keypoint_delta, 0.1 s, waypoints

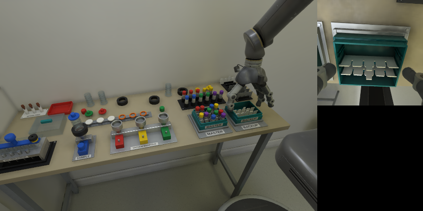R 367 490 602, 5 98 -17, 98 -1 21, 111, tips 0 -69 175, 30 101 174, 0 66 178, -30 101 173. Base. Camera 554, -2 62 78, 100 4 0

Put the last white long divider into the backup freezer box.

R500496501497500497504500507t500500500i500514492m500502500r500514492
